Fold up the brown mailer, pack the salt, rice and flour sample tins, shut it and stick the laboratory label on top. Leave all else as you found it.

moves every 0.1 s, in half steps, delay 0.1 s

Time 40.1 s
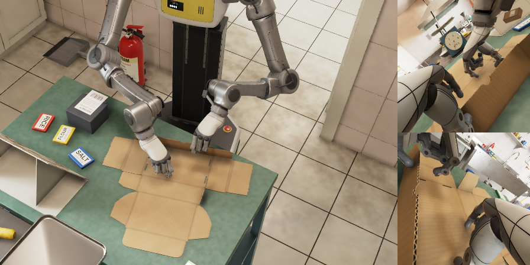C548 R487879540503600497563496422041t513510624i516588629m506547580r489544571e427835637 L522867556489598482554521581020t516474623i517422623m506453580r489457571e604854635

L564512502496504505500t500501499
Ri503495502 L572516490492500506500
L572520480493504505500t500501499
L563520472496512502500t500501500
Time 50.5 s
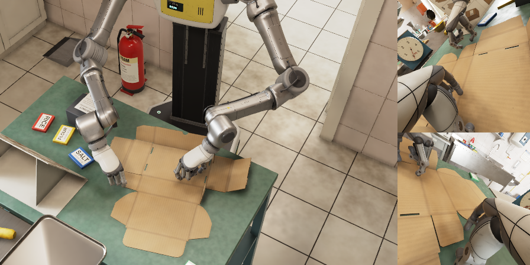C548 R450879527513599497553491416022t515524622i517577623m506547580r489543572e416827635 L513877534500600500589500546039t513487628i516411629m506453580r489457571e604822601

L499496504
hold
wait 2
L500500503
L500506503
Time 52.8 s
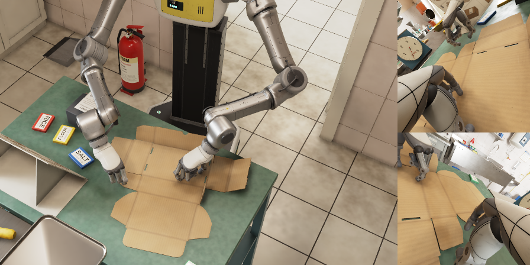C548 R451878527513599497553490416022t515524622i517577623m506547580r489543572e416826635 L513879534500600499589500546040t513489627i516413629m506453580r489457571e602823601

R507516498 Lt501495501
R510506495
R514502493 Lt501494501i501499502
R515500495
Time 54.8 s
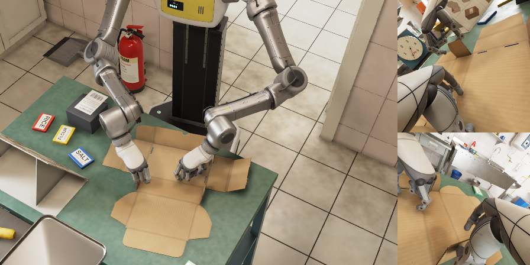C548 R472868522513599497553491416020t516526622i517577623m506547580r489543572e427823628 L513879534500600499589500547039t513488628i516412629m506453580r489457571e602823600

R538524490 Lt502488501
R533524489t500500501
R526524491
R521524494t500499500 Li500497501
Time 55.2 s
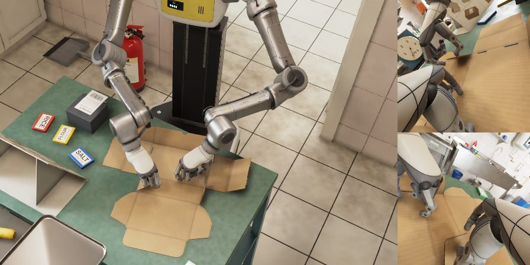C548 R480873521513599497553491416020t516525622i517577623m506547580r489543572e434822626 L513879534500600499589500546039t513488628i516412629m506453580r489457571e602823600

R514522496 Lt502488500
R511518496
Rt500499500
hold
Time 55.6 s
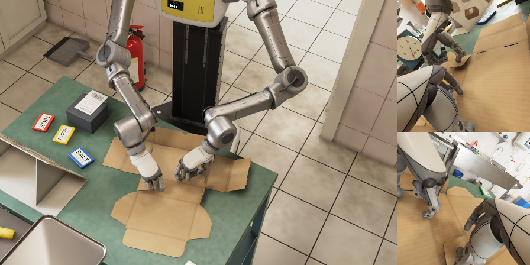C548 R483876520513599497553490416021t515524622i517577623m506547580r489543572e439823625 L513879534500600499589500546039t513487628i516411629m506453580r489457571e602823600

hold
R498500499 Lt502488500
R498480499
R497456500
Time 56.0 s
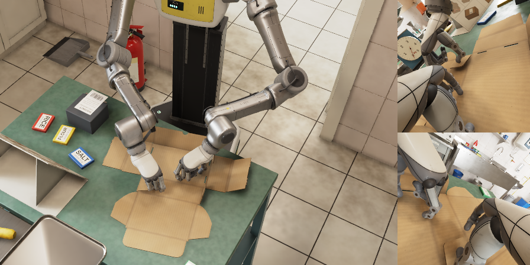C548 R483876520513599497553490416022t515524622i517577623m506547580r489543572e439823625 L513879534500600499589500546039t513487628i516411629m506453580r489457571e602823601

R493432508e463488500 Lt502487501
R489422519
R480436548
R471458577501498498500
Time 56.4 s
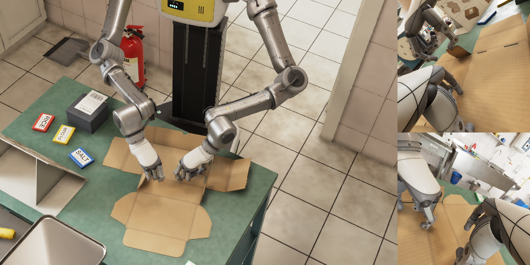C548 R482861523513599496553490416022t515524622i517577623m506547580r489543572e432821626 L513879534500600499589500546039t513487628i516411629m506453580r489457571e602823601

R463474595
R465476599501500498500
R481486599500508500500
R499496602497514503500
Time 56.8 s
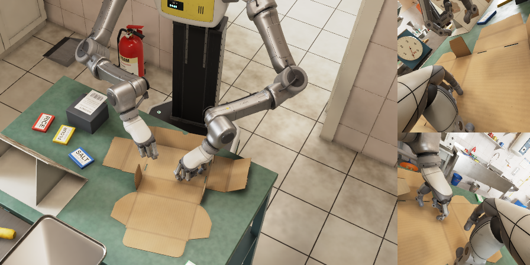C548 R476855542513599495552489415022t515524622i517577623m506547580r489543572e417830638 L513879534500600499589500546039t513487628i516411629m506453580r489457571e602823601

R522508603495520503500 Lt502486501i499498502
R533514602492524503500
R540518600490528502500 Lt502486500
R538520593489528504500
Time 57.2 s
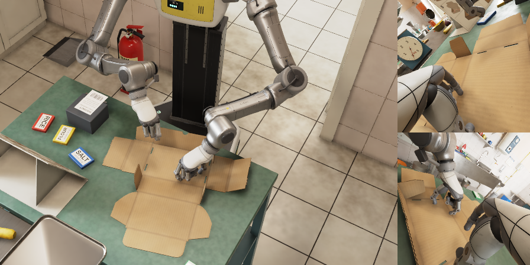C548 R480856563510599487539484409022t515524622i517577623m506547580r489543572e413843652 L513879534500600499589500546039t513487628i516412630m506453580r489457571e602823600

R533530575492522503500 L500540503i500498501
R524544552495516503500
R512554523499510502500
R501554498
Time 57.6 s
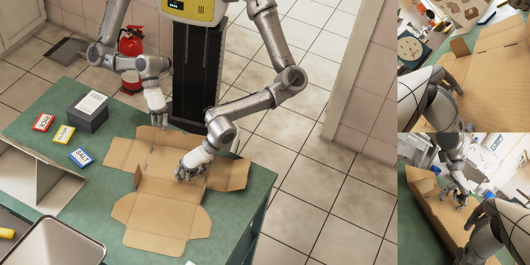C548 R486862577506598479525479406022t515524622i517577623m506547580r489543572e420856666 L513879534500600499589500546039t513487628i516411629m506453580r489457571e602823600

R494536474502504501500
R490516460500506500500
R484502454500510500500
R474500462500510500500 Li500499501
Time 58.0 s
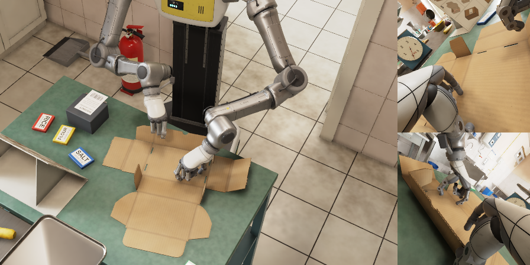C548 R485868572504598480522479405022t515524622i517577623m506547580r489543572e423857667 L513879534500600499589500546039t513487628i516411629m506453580r489457571e602823600

R453506484494508498500e475500513
R434516504490504497500e454506545
R423522510491498498500e440502551
R429520500496490499500
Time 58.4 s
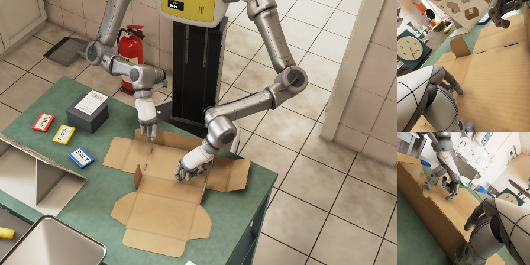C548 R475869570505597475517475405022t515523622i517577623m506547580r489543572e419857670 L513879534500600499589500546038t513487628i516411629m506453580r489457571e602823600

R453516475500478500500
R477510454500470500500
R503502442500464500500
R521498442500462500500
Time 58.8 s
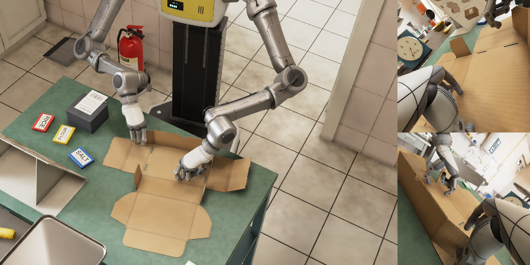C548 R467872565508597475532474409023t515523622i517577623m506547580r489543572e407852671 L513879534500600499589500546039t513487628i516411629m506453580r489457571e602823600

R539496449501460498500 Lt502486500i499499501
R551494459501460498500t500502499
R557494473501460498500
R561494487498460499500
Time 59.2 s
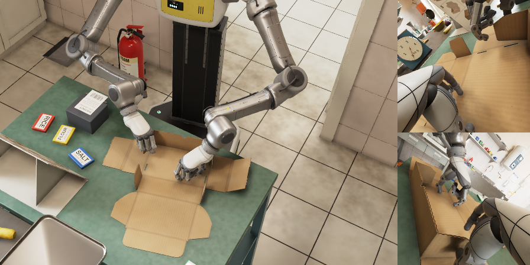C548 R475871556514597479556475421023t515523622i517577623m506547580r489543572e403841657 L513879534500600499589500546039t513487628i516412629m506453580r489457571e602823600

R561496500500460497500
R562498511501460498500 Li500499501
R554500520501462498500t500501500
R548500528501466498500
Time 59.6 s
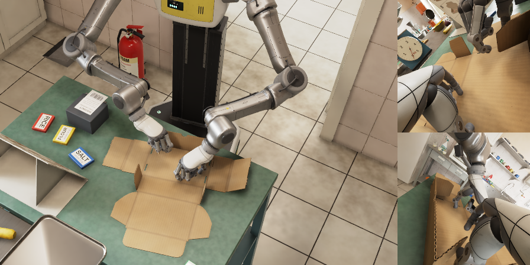C548 R488870557520597484576474440022t515524622i517577623m506547580r489543572e403832647 L513879534500600499589500546039t513487628i516412629m506453580r489457571e602823600

R538502530501470498500t500501501
R529504528501474498500
R520504523500480500500
R514504515502486501500
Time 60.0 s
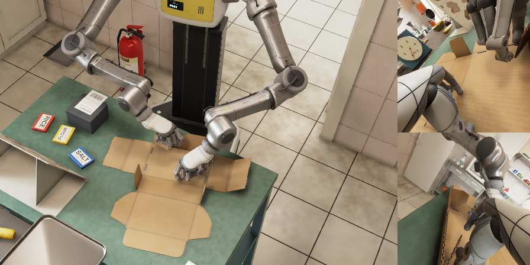C548 R495870563523597488586474456022t515524622i517577623m506547580r489543572e403827643 L513879534500600499589500546039t513487628i516411629m506453580r489457571e602823600

hold
R502502501501498498500
hold
hold
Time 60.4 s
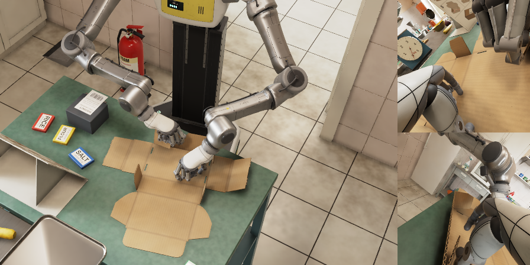C548 R496871565523597489588474460021t515524623i517577623m506547580r489543572e403825642 L513879534500600499589500546039t513487628i516411629m506453580r489457571e602823600

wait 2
R500502497t500500499
R500506494
R501506493t500499499
R500504494t500499500 Li499500501
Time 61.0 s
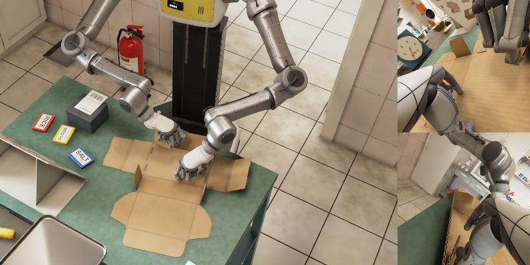C548 R496871564524597489588474460021t515525622i517577623m506547580r489543572e403826642 L513879534500600499589500546039t513487628i516411629m506453580r489457571e602823600

hold
hold
R493496489
R488492477
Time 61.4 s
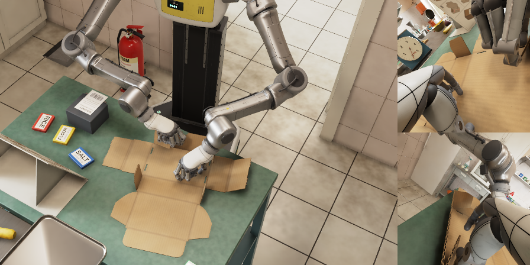C548 R497871564524597489588474460022t515524622i517577623m506547580r489543572e403826642 L513879534500600499589500546039t513487628i516412629m506453580r489457571e602823600

R479484469
R473476467 Li500500502
R467458471
R467450483502502501500
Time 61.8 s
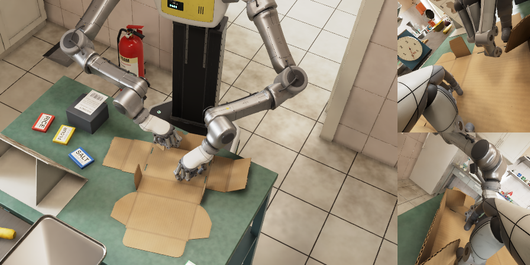C548 R492867558524597489588474460022t515524622i517577623m506547580r489543572e403822639 L513879534500600499589500546039t513487628i516412629m506453580r489457571e602823600

R482464503502514501500e475482508
R497484519502528501500
R509500529502536501500
R509502529502538501500
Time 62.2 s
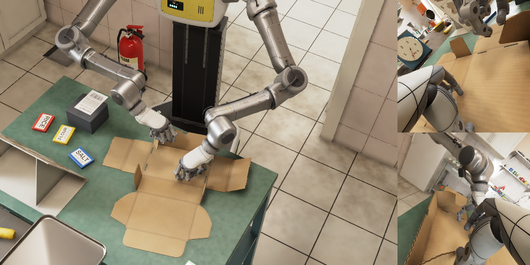C548 R489860559521597487582475449021t515524622i517577623m506547580r489543572e399819641 L513879534500600499589501546038t513487628i516412629m506453580r489457571e602823601

R509502529502538501500t500499501
R509500529502538501500
R509500529502538501500
R511500528502538501500
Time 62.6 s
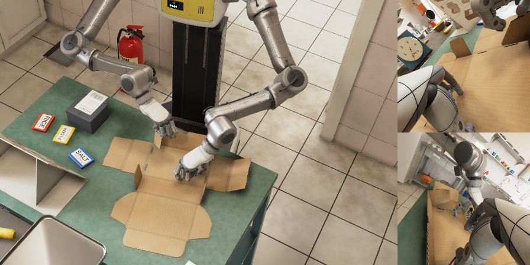C548 R491860565516597483566477429022t515523622i517577623m506547580r489543572e401830648 L513879534500600499589501546038t513487628i516412629m506453580r489457571e602823601

R511500528502536501500 Li499499501
R509500529502538501500
R509500529502538501500
R509502526503538503500 Li500498501
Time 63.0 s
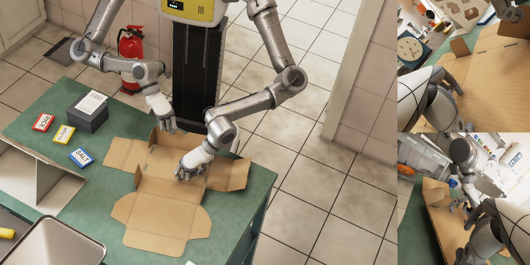C548 R492859571511597481545478414023t515523623i517577623m506547580r489543572e408841654 L513879534500600499589501546038t513487628i516412629m506453580r489457571e602823601

R509516521503534503500
R505534515500528503500
R502546504500518503500 Lt502487501
R499550492e510514513
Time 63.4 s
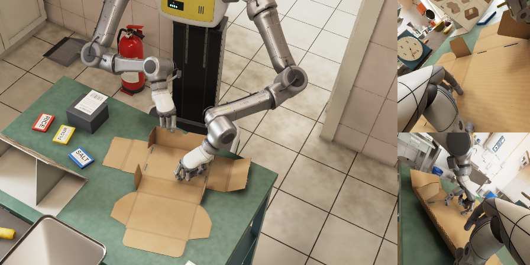C548 R493863575506598480526479406023t515523623i517577623m506547580r489543572e417849658 L513879534500600499589500546038t513486628i516411629m506453580r489457571e602823600

R492534472500504500500
R488514458500506500500 Li499499501
R488498458500508500500 Lt502488500
R490492465500510500500t500501499
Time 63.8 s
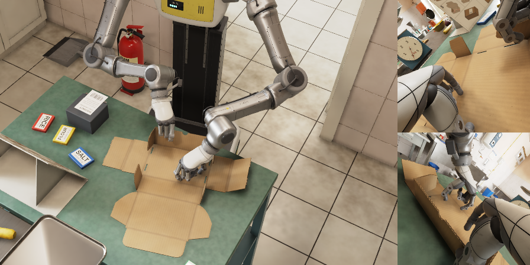C548 R492868570504598480522479405023t515523623i517577623m506547580r489543572e419850658 L513879534500600499589500546038t513486628i516412629m506453580r489457571e602823600

R491494474500508500500 Lt502489500
R494496482500506500500
R497500492500502500500
R499498502t500502500
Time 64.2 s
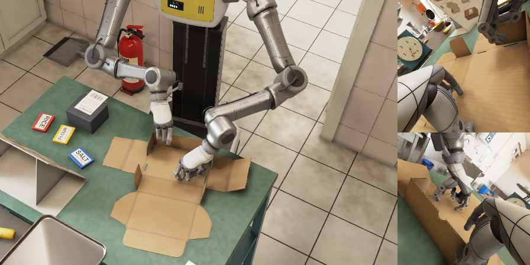C548 R491867565503598480517479404023t515523622i517577623m506547580r489543572e421849655 L513879534500600499589500546038t513487627i516412629m506453580r489457571e602823600

R502478507500498500500
R498456509 Lt502489501
R472444508
R443450509e450478500
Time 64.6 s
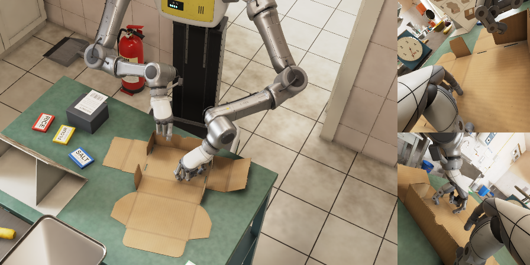C548 R491861567504598479518479404021t515524622i517577623m506547580r489543572e421848654 L513879534500600499589500546038t513487627i516412629m506453580r489457571e602823600

R413468507t500499500e429478518
R395488502503498500500e419478533 Lt502490501
R387504493504492498500e414474539
R390514484505484497500e412464538
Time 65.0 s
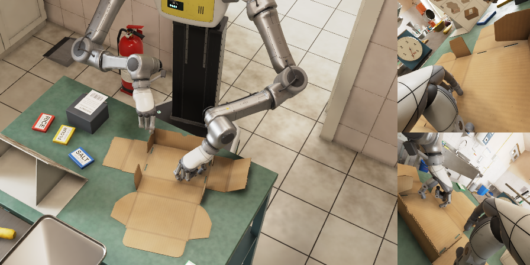C548 R473855568504598480519480404022t515524622i517577623m506547580r489543572e408844657 L513879534500600499589500546038t513487627i516412629m506453580r489457571e602823600

R393524474508476497500
R396532464511470496500
R402536461514466496500
R406536459512466495500 Li500498501
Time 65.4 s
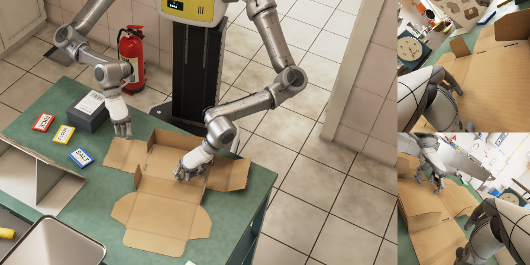C548 R451860563509599487535485408022t515524622i517577623m506547580r489543572e391835663 L513879534500600499589500546038t513487628i516412629m506453580r489457571e602823600

R419538465510472495500
R435542471507478495500 Li500497501
R462548483505486497500
R484550491 Lt502490500
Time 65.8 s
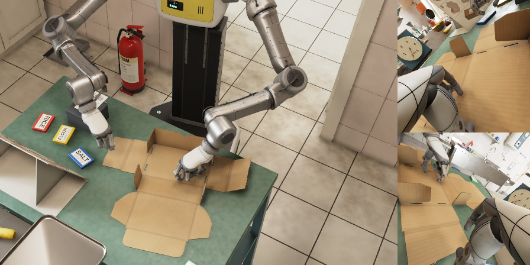C548 R436868557513599496552490415022t515524622i517577623m506547580r489543572e383823661 L513879534500600499589500546038t513487628i516412629m506453580r489457571e602823600

R503552497
R507550498
R508540497 Lt501491501
R507528495
